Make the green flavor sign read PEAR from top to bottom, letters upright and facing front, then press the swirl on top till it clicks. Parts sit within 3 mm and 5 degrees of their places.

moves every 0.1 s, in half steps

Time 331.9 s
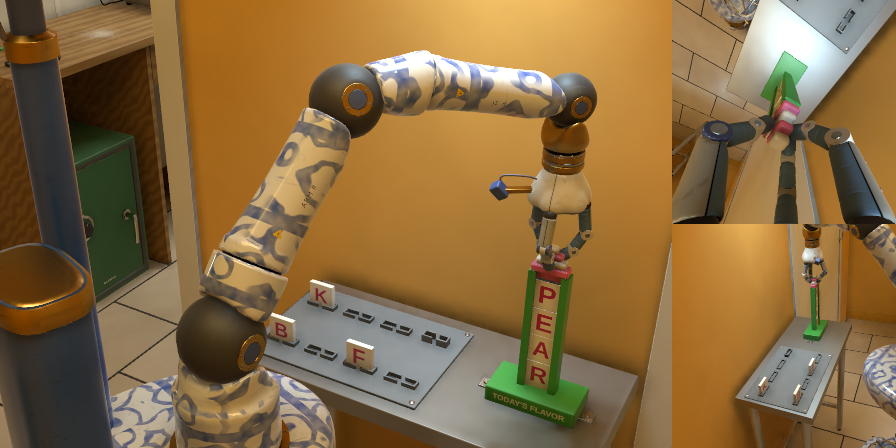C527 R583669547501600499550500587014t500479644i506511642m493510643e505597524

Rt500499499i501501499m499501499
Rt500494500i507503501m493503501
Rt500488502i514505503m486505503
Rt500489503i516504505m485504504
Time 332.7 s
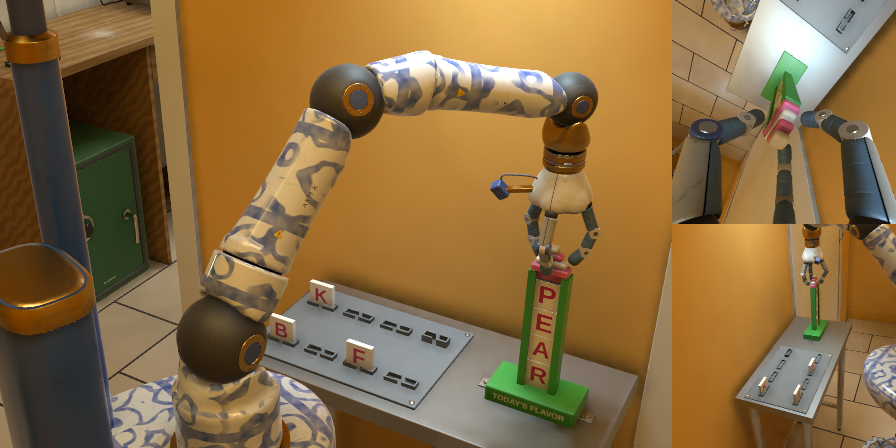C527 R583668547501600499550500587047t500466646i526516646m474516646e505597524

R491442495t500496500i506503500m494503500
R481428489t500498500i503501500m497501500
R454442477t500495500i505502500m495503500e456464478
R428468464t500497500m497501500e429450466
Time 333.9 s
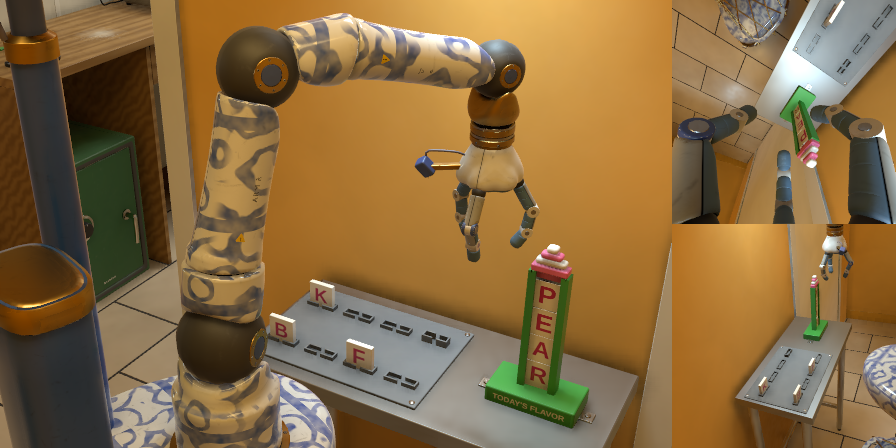C527 R554653532501600500550500587069t500457646i536521646m463521646e480579501

R500500500
hold
hold
hold
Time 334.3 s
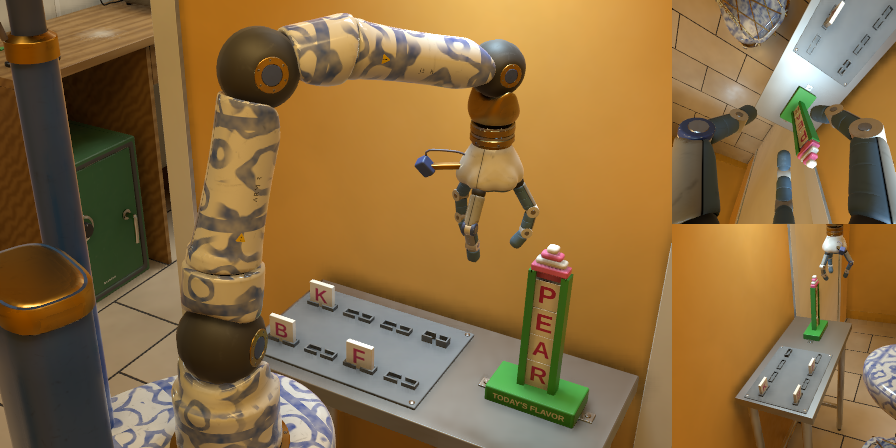C527 R554653532501600500550500587069t500457646i536521646m463521646e480579501

hold
hold
hold
hold
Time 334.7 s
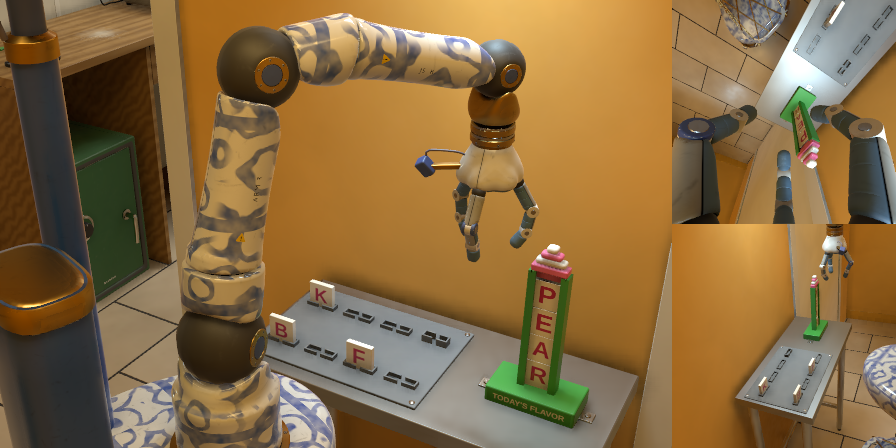C527 R554653532500600500550500587069t500457646i536521646m463521646e480579501

done
